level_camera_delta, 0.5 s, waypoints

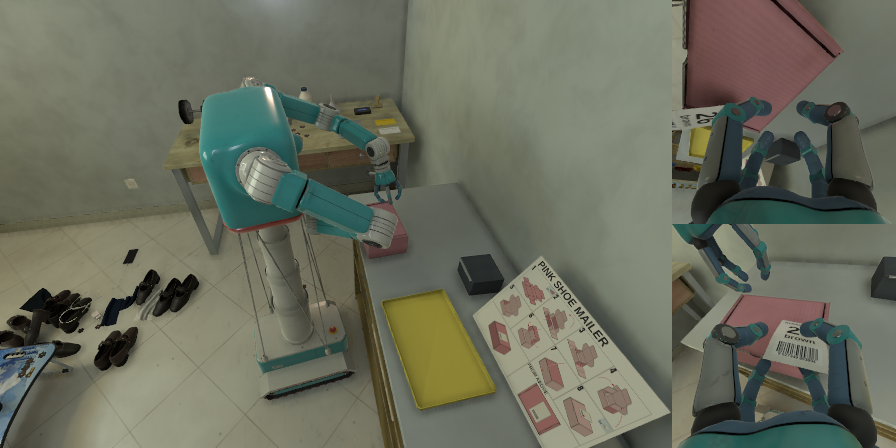R 47 860 955, 77 44 46, 1 72 -70, 50, tips 0 -32 123, 32 0 123, 0 32 123, -32 0 123. L 161 856 1080, 22 95 -23, 2 23 97, 40, tips 0 27 124, 27 0 123, 0 -26 123, -27 0 123. Base. Camera 1842, -4 67 74, 100 6 0

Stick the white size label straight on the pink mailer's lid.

R522496543491504491500t500500500i499500500m500501501r500500499 L501504490501518501508t500503500i504500500m500495500r496500500 B500500500
